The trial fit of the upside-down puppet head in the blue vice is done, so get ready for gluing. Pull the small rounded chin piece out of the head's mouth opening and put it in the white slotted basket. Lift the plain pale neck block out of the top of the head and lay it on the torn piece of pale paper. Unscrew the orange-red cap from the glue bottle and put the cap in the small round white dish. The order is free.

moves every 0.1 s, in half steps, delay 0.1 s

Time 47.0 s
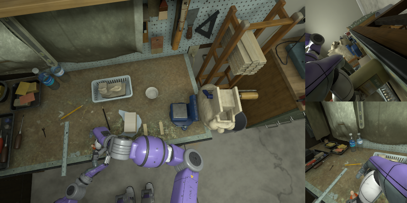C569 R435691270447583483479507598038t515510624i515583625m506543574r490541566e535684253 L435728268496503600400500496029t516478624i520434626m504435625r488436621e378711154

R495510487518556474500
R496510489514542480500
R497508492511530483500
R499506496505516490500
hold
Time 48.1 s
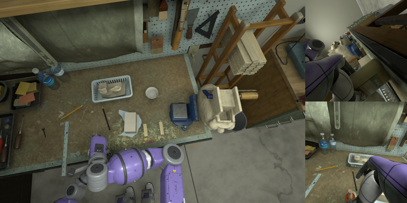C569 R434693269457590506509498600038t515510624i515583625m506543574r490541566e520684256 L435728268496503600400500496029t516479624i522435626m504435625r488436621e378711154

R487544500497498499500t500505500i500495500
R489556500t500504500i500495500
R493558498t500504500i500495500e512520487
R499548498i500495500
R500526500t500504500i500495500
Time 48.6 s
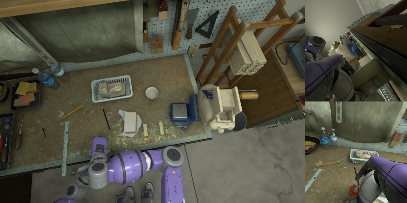C569 R432706269457590504508499600026t515517624i515574625m506543574r490541566e521689253 L435728268496503600400500496029t516479624i522435626m505435625r488436621e378711154

R500512500t500504500i500495500
Rt500504500i500495500
Rt500504500i500495500
Rt500504500i500495500
Rt500504500i500494500
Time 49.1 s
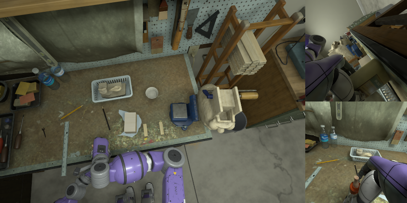C569 R432708269457590504508499600019t515522624i515569626m506543574r490541566e522689252 L435728268496503600400500496029t516479624i522435626m505435625r488436621e378711154

Rt500504500i500499500
Rt500504500
Rt499500500i500498499
Rt500505499i501489498m500500499
Rt501511497i502483495m500500497r500500497
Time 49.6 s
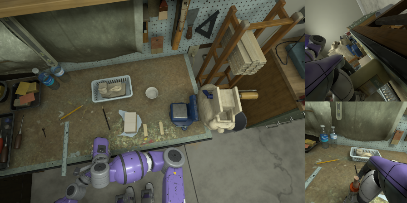C569 R432708269457590504508499600015t515526624i515567626m506543574r490541566e522689252 L435728268496503600400500496029t516479624i522435626m505435625r488436621e378711154

Rt502516495i503480494
Rm500500497r500500497
R500500500t502517495m500500497r500500497
Rt501516496m500500497
R500500500498490501500t501513497i502484495m500500497r500500497
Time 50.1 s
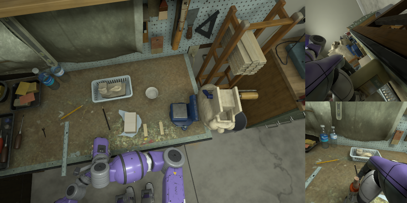C569 R432708269457590504508499600012t515527624i516565625m506543570r490541561e522689252 L435728267496503600400500496029t516479624i522435626m505435625r488436621e378711154

R501500502498470501500t501508498i501489497m500500497r500501497
R499500504496444499500t501506499i500491498m500500497
R498500507493422498500t500508498i501489497m500500497r500501497
R498502507491408499500t500511498i502488497m500500497r500501498e560452513
R498500505492404501500t500513497i502486496
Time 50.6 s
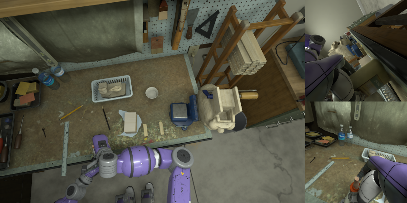C569 R432708269464591478455504589013t516526624i515564625m506544565r490542557e535682254 L435728267496503600400500496029t516479624i522435626m505435625r488436621e378711154

R496500506490404501500t500515497i502485496m500501498r500501499
R494500506490404501500t500516496i502483495
R491500505492406503500t501517495
R491500503492404501500t500517495
R492500501492404501500
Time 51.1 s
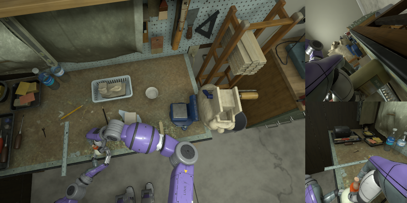C569 R432708269492588453405508531013t516526624i515564625m506544563r490543556e525675259 L435728268496503600400500496029t516479624i522435626m505435625r488435621e378711154

R491500499492406501500 Lm500515493r501507498
R493500498494416500500
R495498498496436499500
R497498499497458499500
hold
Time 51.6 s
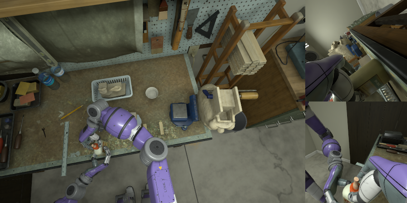C569 R432708269527584454410506458013t516526624i515564625m506545563r490543556e497669260 L434728268496503600400500496029t516479624i522435626m504435625r488435621e378711154

R500500500502494499500
Rt500512497i502488497m500501500
Rt499508498i501493498
R498500501t500504499i501496499
Rt500501500i500499500m500499500
Rt501500500i500501500m500499500
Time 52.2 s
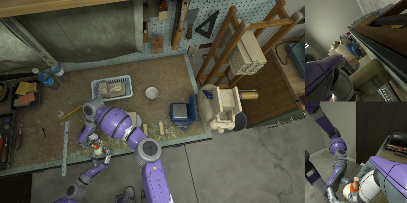C569 R432708269528585455411506455015t516524624i515564626m506545563r490543556e496668260 L434728268496503600400500496029t516479624i522435626m504435625r489435621e378711154

Rt500499500i500501500
Ri500502500
Rt500498500i500503500
Rt499494500i500509500m500499504r500499503
Rt499493500m500499507r500498506
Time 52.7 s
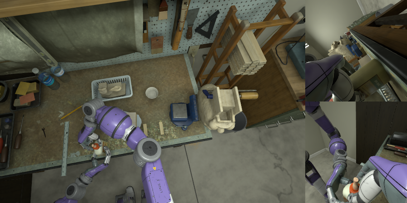C569 R432708269529585455411507455019t516522625i515567626m506544563r490543556e496668260 L435728268496503600400500496029t516479624i522435626m504435625r489435621e378711154

Rt499496500m500498507r500497507
Rt500501500m500500506r500498506
R503500501502510499500m500501505r500499504
R504500501502528499500r500500503
R508502504504550499500
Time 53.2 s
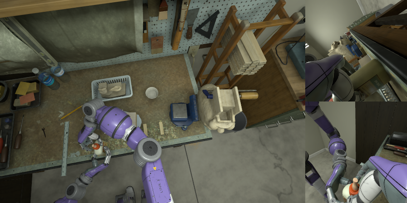C569 R432708269526585455408507460025t515519625i515575626m506543573r490540565e501670260 L434728268496503600400500496029t516479624i522435626m504435625r489435621e378711154

R510502503506574500500m500500501e618528503
R511500500507592502500
R510498499507596502500 Lt505447473i498532485m501515494r500506498
R508500497507594502500
R504500494507592502500e574526474
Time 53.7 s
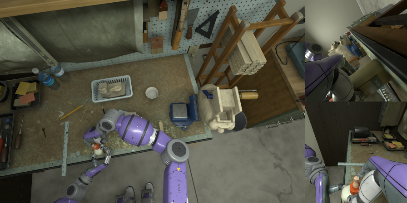C569 R433708269491588454406508533025t515519625i515575626m506544574r490540566e531675258 L435728268496504600400500496029t515479624i520435625m505435625r488435621e378711154

R506500492505594502500
R504500494507596502500
R504500494507596502500
R500500494507596502500
R500498494506588500500
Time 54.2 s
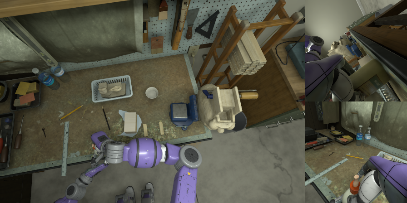C569 R433708269460590482465503594025t515519625i515575626m506544574r490540566e533685253 L434728268496504600400500496029t515479624i519435625m505435625r488435621e378711154

R499498496506566500500e434522500
R499500498504546499500
R500502500501522497500
hold
hold
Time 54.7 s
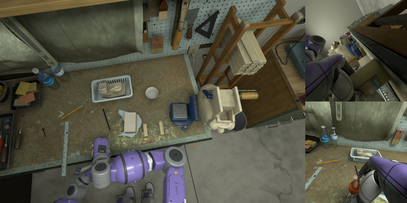C569 R433708269456590504508499600025t515519625i515575626m506544574r490540566e523688253 L434728268496504600400500496029t515479624i519435625m505435625r488435621e378711154

hold
Rt500505500i500495500
Rt500506500i500494500
Ri500494500
Rt500505500i500494500
Rt500505500i500494500
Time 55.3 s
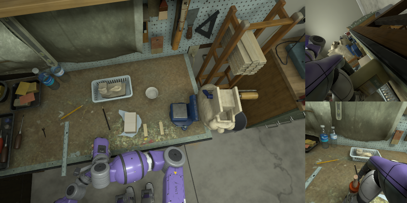C569 R433708269457590504508499600017t516525625i515570626m506544574r490540566e522688253 L434728268496504600400500496029t515479624i519435625m505435625r488435621e378711154

Rt500505500i500499500
Rt499502499i500495499
Rt500508497i501489497m500500499r500500499
Rt500514496i502482495m500500497r500500497
Rt502517495i503480494
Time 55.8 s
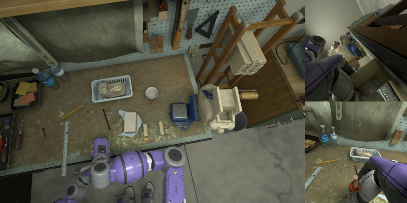C569 R433708269457590504508499600013t515527624i515567626m506544574r490540565e522688253 L435728268496504600400500496029t515479624i519435625m505435625r488435621e378711154

R500500500500492500500m500500497r500500497
R501500502498474501500i503482494m500500497r500500497
R501500504496450499500t501517495m500500497
R500502506493426498500m500500497r500500497e568460508
R498502507493412498500
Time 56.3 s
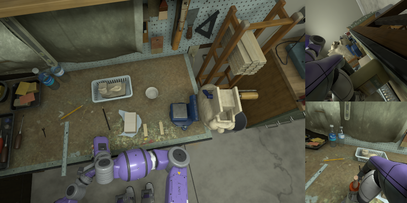C569 R432708269458590491482501598012t516528624i515566625m507544569r490540561e532684254 L435728267496504600400500496029t515479624i519435625m505435625r488435621e378711154

R498500507492404501500t500517495m500500497r500501497
R498500505490404501500 Lr500505499
R496500506490404501500
R494500506492406501500m500500497r500501498
R493500505492406501500
